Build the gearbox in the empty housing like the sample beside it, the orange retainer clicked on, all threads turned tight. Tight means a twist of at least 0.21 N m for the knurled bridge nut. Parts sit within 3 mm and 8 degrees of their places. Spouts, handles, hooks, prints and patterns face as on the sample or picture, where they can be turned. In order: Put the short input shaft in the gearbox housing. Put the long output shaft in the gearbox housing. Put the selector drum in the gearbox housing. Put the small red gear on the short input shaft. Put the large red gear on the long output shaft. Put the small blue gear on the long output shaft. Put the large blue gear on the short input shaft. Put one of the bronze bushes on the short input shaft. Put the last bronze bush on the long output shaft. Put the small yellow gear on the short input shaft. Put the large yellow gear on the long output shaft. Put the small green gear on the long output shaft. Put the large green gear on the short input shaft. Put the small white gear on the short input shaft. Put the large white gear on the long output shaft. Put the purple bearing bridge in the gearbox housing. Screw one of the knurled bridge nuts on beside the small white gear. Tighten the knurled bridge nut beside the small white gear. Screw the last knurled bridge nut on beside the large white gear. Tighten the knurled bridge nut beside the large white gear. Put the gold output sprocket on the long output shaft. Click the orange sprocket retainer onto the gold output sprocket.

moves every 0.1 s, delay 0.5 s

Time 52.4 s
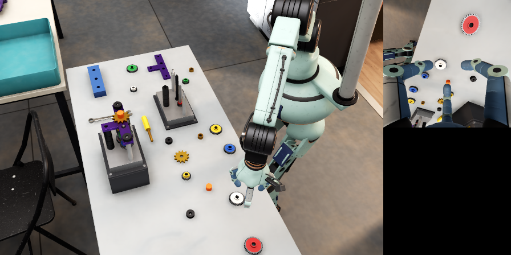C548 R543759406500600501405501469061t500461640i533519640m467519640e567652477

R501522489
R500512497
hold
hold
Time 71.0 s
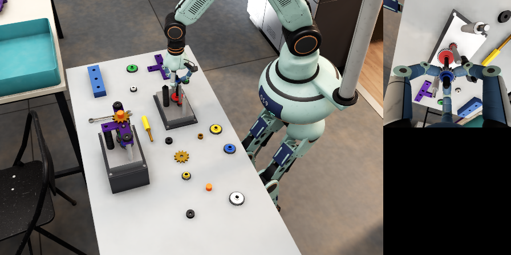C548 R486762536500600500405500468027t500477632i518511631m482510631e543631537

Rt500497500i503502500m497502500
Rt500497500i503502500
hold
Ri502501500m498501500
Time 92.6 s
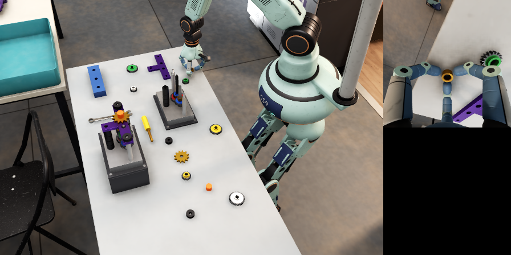C548 R501789591500600500405500469028t500478632i519511632m481511632e530646568

Rt500503501i496498501m504498501
Ri499499501m504498501
Rt500500499i498499498m502499498
Rt500502497i495497496m505497496
Rt500504496i492495494m507495494
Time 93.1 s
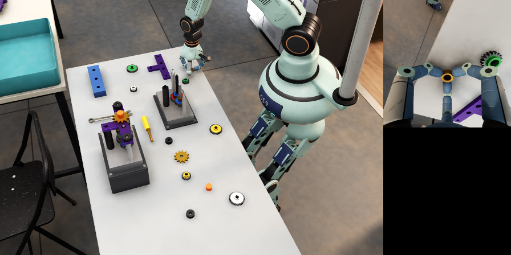C548 R501789591500600500405500469020t500483632i516509632m484509632e530646568

Ri492496495
Ri493497496
hold
hold
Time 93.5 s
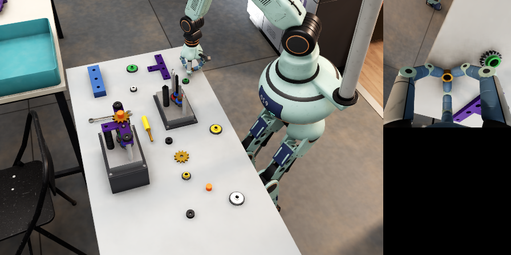C548 R501789591500600500405500469017t500484632i515508632m486509633e530646568

R500497500
R500491499
R499482497
R498472492
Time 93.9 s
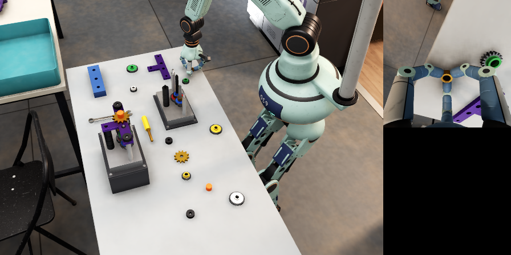C548 R501789591500600500405500469016t500484631i513508631m486508631e530647568

R496464482
R493460473
R492461467
R491463463
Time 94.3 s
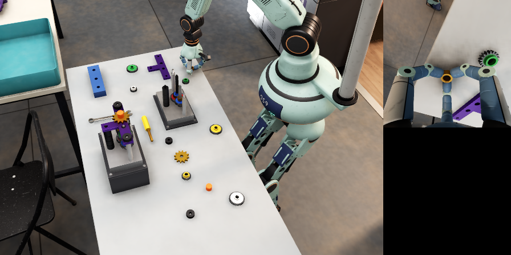C548 R501785590500600500405500469016t500484631i513508631m486508631e532644567

R490465461
R489467461
R489468459
R489470457
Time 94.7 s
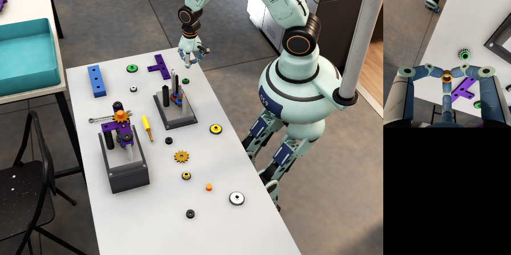C548 R498769580500600500405500469016t500484631i513508631m486508631e541633557

R488473457
R488477456i494496497
R489485459
R490493463
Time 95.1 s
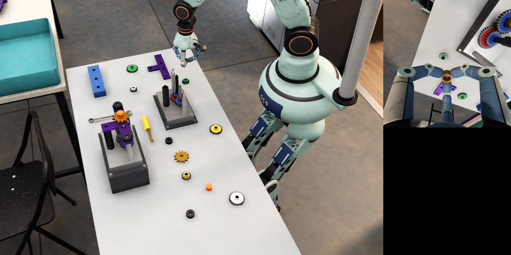C548 R493752560500600500405500469016t500484631i513508631m486508631e551626546

R493504476
R496512489
R499510497
hold
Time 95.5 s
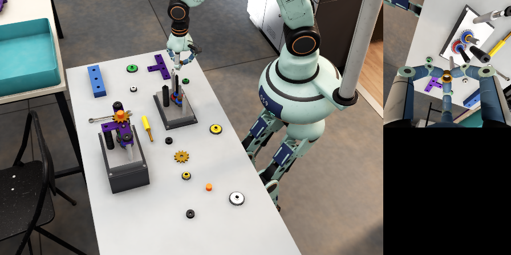C548 R488744541500600500405500469016t500484631i514507632m486508631e555624540

hold
R500500500
hold
R500504500
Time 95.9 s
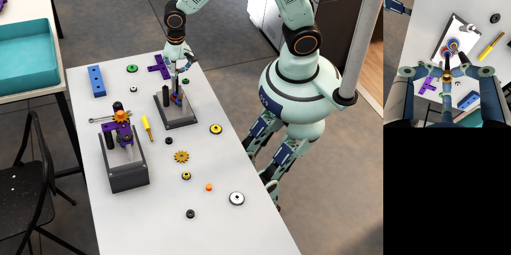C548 R486747537500600500405500469016t500484631i514507632m486508631e552626538

R500508500
R500510500
R500512500
R500519500
R500527500
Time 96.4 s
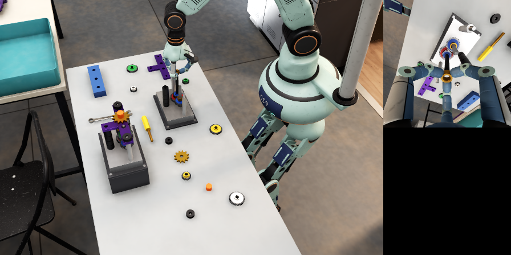C548 R486748537500600500405500469016t500484631i514507632m486508631e551626538

R500531500
R500531500
R500526500
R500519500t500503498i495497497m505497497
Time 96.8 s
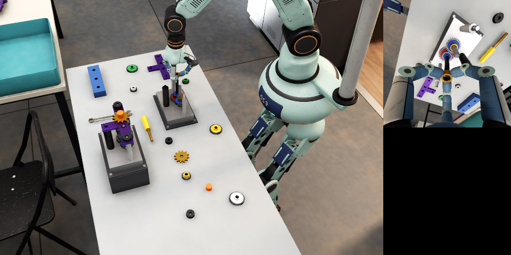C548 R486752537500600500405500469016t500484631i514507632m486508631e548629537

R500510500t500501499i498499499m502499499
Rt500499500i501501500m499501500
Rt500497500i503502500m497502500
Rt500496500i503502500m497502500
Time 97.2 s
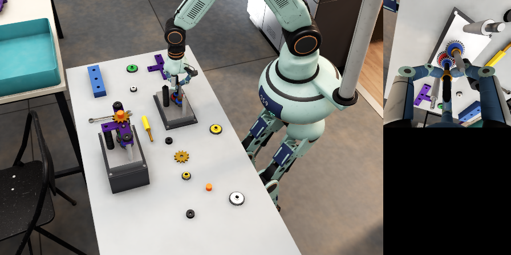C548 R486766537500600500405500469016t500484631i514507632m486508631e540634537

Rt500497500
Ri502501500
Ri502501500m499501500
Rt500499501m499501501
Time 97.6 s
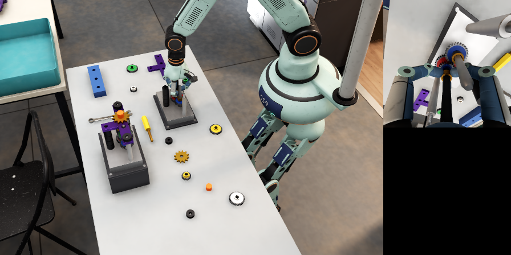C548 R486769537500600500405500469019t500482632i515508632m485508632e538636537

hold
Ri500501501
hold
hold
R500489500
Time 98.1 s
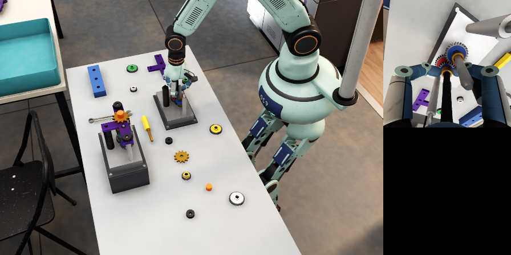C548 R486769537500600500405500469026t500479632i518510632m482510632e538636537

R501476500
R501463500
R501456499t500495500i505503500m495503500
R501461495
R501473487t500495500
R502485472
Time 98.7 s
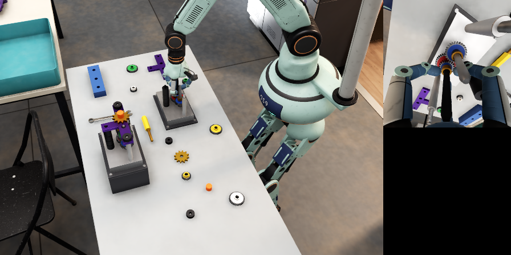C548 R486764537500600500405500469027t500478633i518511633m482510633e541633537

R504492458
R506499449
R506504447
R505507448
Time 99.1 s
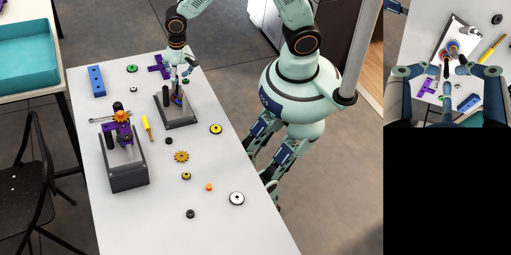C548 R487748534500600500405500469036t500474633i522513633m478513633e552626537

R506510448
R506512448
R506513448
R505514449
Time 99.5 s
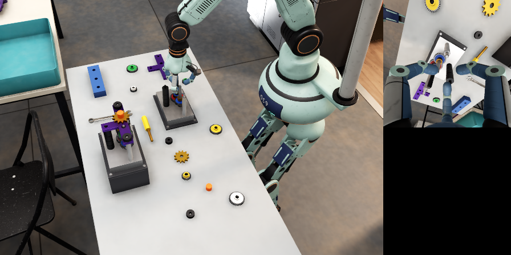C548 R489747514500600500405500469038t500473633i523514633m477513633e553627530

R505515450
R505517451
R506519451
R506521451
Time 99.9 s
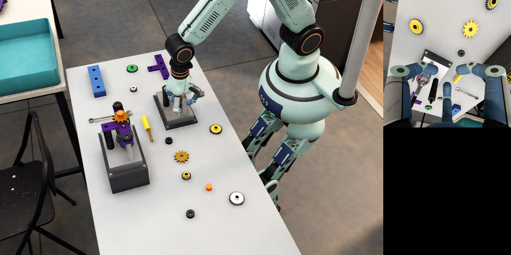C548 R491752491500600501405500469038t500473633i523514633m477513633e550631520

R505523453
R504527457
R504529464
R502526478
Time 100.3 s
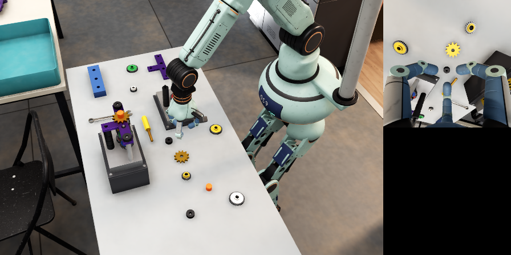C548 R493759470500600501405500469038t500473633i523514633m477513633e546639509

R501521491
R500512498
R500504500
hold
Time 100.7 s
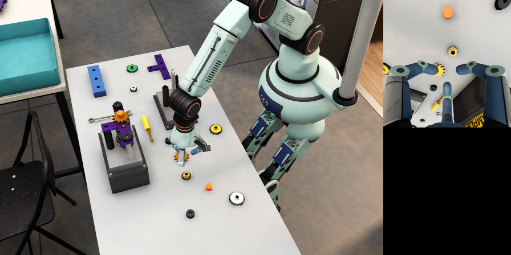C548 R495772450500600501405501469038t500473633i523514633m477513633e542650496

hold
R500508500
R500517500
R500523500
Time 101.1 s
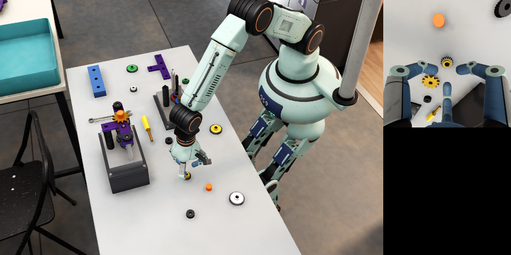C548 R495776449500600500405500469038t500473633i523514633m477513633e541654494

R499524500
R500520500
R500514500
R500507500
R500502500
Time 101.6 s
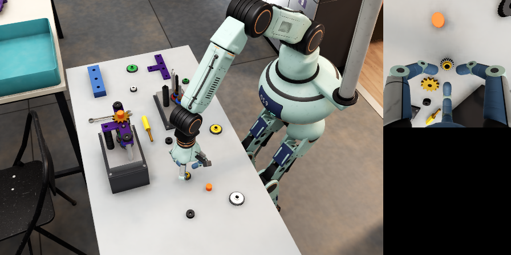C548 R495781449500600500405500469038t500473633i523514633m477513633e539658492

hold
Rt500502500i499499500m501500500
Rt500504499i497498498m503498498
R500501500t500506498i494496497m506496497
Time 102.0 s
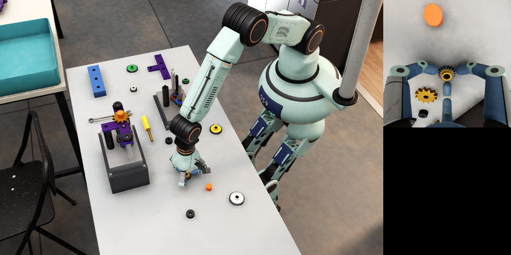C548 R495789449500600500405500469038t500473633i523514633m477513633e537662491

Rt500507497i491495495m509495495
hold
Rt500498501i501500501m499501501
Rt500499500i499499500m501499500
Rt500502499i496498499m504498499
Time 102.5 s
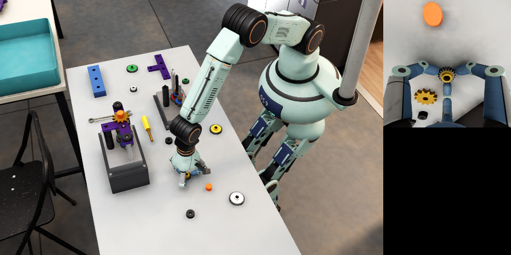C548 R495789449500600500405500469032t500476632i521512631m479512631e537662490

Rt500502499i496498499m503498499
R500502500t500503500m503499500
R500505500m503499499
Rt500505498i494497497m506497497
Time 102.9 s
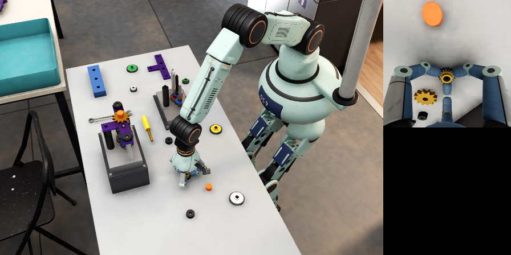C548 R495789449500600500405500469027t500477631i518510631m482510630e537662490

Ri494496497m507496497
hold
Rt500504499i494496497
hold
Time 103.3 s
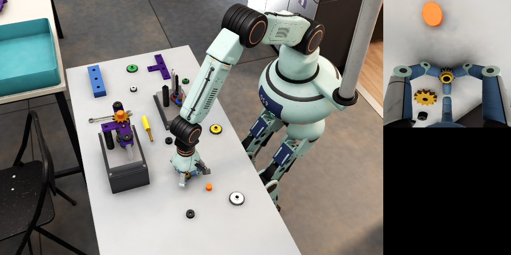C548 R495790449500600500405500469025t500479631i517510631m483510631e537662490

hold
R500499500
R500494500
R500488501
R500481503
R499470510
R498461520
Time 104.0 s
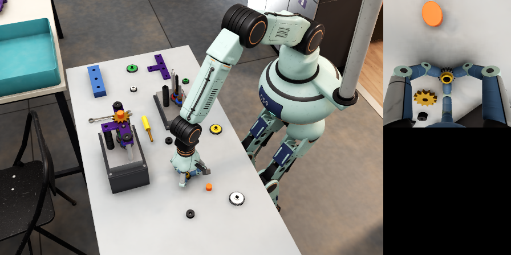C548 R495789449500600500405500469024t500479631i517510631m483509631e537662490

R498460530
R497464537
R496468542
R496471545
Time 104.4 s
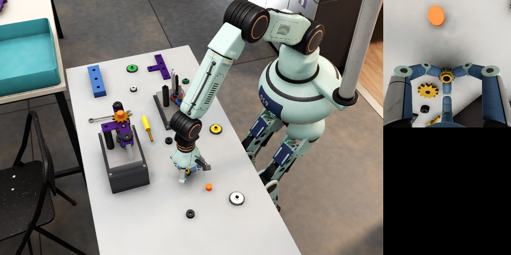C548 R495781450500600500405500469024t500479632i517509631m483509631e539656494

R496474546
R496476547
R496478549
R496480550
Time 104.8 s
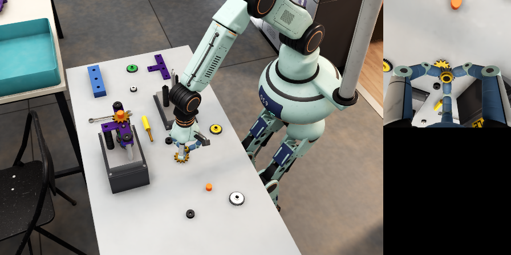C548 R494765466500600499405500469024t500479632i517509631m483509631e544642506

R495483549
R495485550
R495488552
R495491551
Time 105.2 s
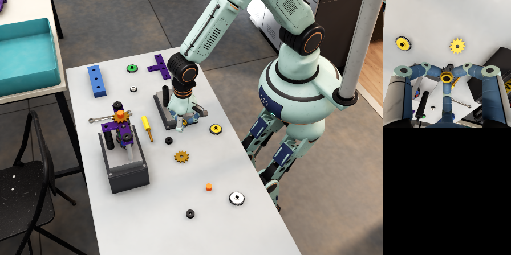C548 R492754486500600499405499469024t500479632i517509631m483509631e549632518

R496498548
R496504544
R497511529
R498514514
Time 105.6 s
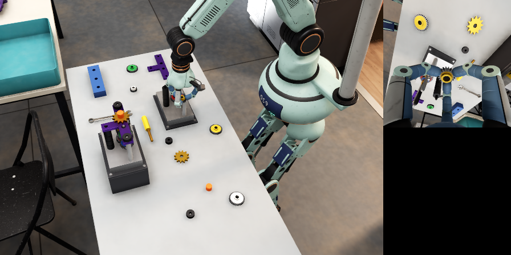C548 R490747511500600499405500469024t500479632i517509631m483509631e553627528

R500510505
hold
R500500499501500500500
hold
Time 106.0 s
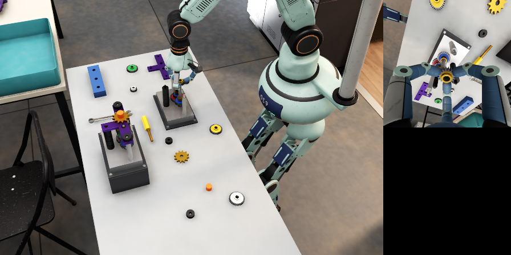C548 R489749526500600499405500469024t500479632i517509631m483509631e552626534

R500500500
hold
R500503500
R500507500i494497498m507496496
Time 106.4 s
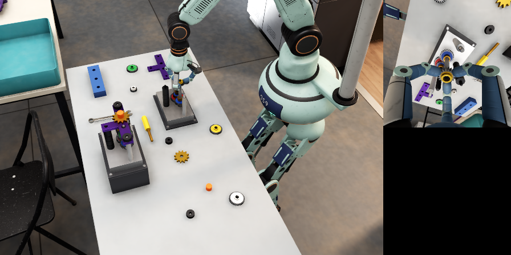C548 R489751527500600500405500469024t500479632i517509631m483509631e551627534

R500508500
R500508500
R500513500
R500518500
R499523500
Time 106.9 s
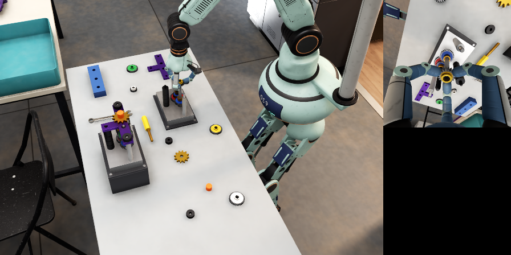C548 R489752527500600500405500469024t500479632i517509631m483509631e550628534

R500525500
R500521500
R500514500t500503499i495498497m505497497
R500507500t500501499i498499499m502499499
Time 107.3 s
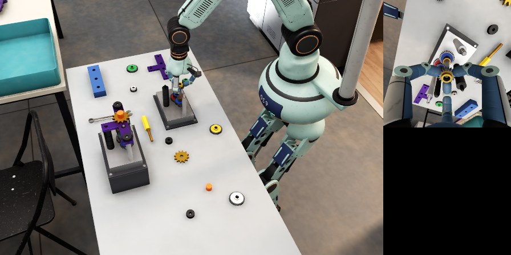C548 R489757528500600500405500469024t500479632i517510632m483509631e546630533

Rt500499500i501500500m499501500
Rt500497500i503502500m497502500
Rt500496500i503502500m497502500
hold
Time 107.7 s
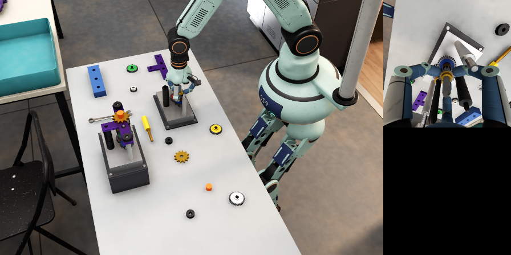C548 R489767528500600500405500469024t500479632i517510632m483509631e541634532

Rt500499500i502501500m498501500
Rm498501501
Ri501501501m498501501
Rt500500501i501501501
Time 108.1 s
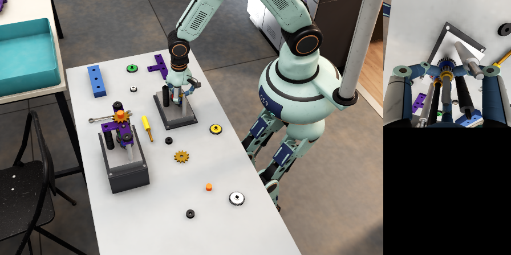C548 R489768527500600500405500469029t500476632i519511632m481511631e540634532

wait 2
R500489500
R501475500t500494500i505503500m495503501
R501462500t500492502i508505503m492505504
R503456498m493504503
R510463493
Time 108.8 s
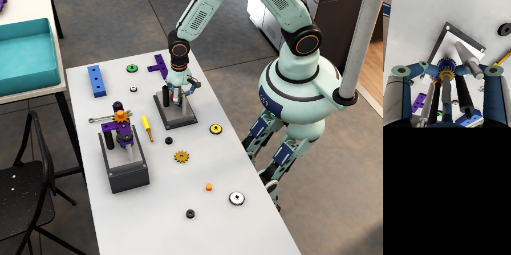C548 R489768528500600500405500469035t500474633i522513633m478512632e540634532

R518475487
R528494481m499501500
R535509475
R537520474
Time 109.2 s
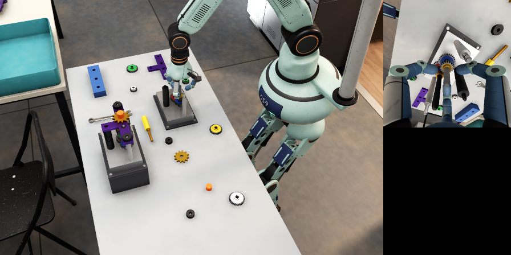C548 R489756527500600500405500469047t500469634i527516634m473515634e550628534

R536526474t500499501
R535531475
R533534477
R530536479
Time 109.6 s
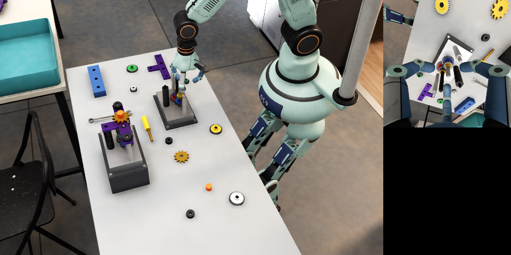C548 R499748521500600500405500469052t500466635i530517636m471517635e560623532

R526536482
R516530489499500500500
R508522494
R503511498
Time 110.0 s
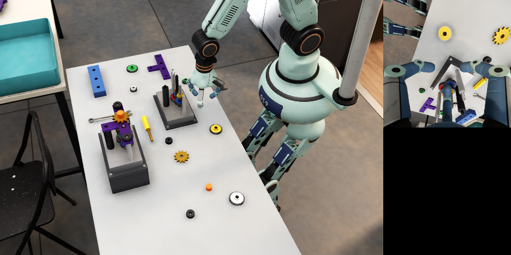C548 R514760509500600501405500469053t500466636i530517636m470517635e558625526

R501504500
hold
hold
R500507500
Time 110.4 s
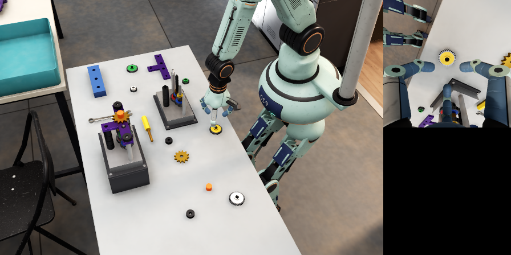C548 R523774503500600501405500469053t500466636i530517636m470517635e551631519

R500515500
R500521500
R500522500
R500518500
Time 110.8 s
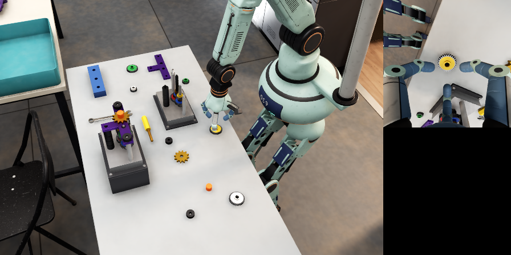C548 R524776503500600500405500469053t500466636i530517636m470517635e551631518

R500513500t500502497i497498497m503498497
R500508500t500502498i498499499m502498499
R499505500t500505498i495497498m505497498
R499505500t500501500i499500500m501500500
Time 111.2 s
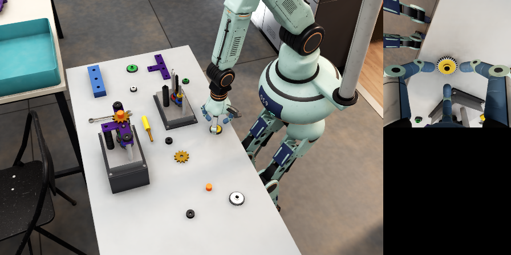C548 R524783503500600500405500469053t500466636i530517636m470517635e544637514

R500507500t500502500i497498498m504498498
Rt500504497i493496496m507496496
Rt500506498i492495496m508495496
Rt500505498i492495497m507496497
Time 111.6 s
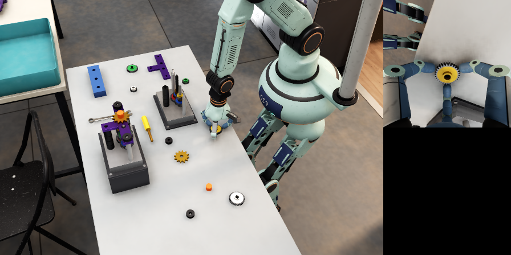C548 R524788503500600500405500469049t500467634i528516634m472516634e541640513

Ri493496498
hold
hold
R500499500
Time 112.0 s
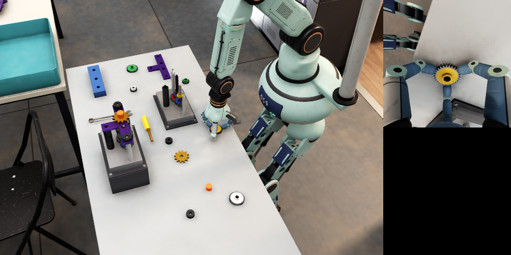C548 R524789503500600500405500469041t500471631i524514631m476514631e541641512

R500494500
R500487500
R499480501
R495468505
R490457510
R483453516
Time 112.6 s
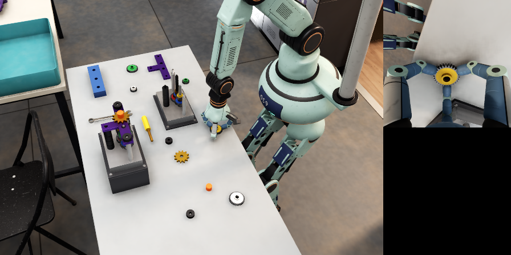C548 R524788503500600500405500469040t500471631i524514631m476513631e541640513

R477454520
R473458524
R471461526
R468464528
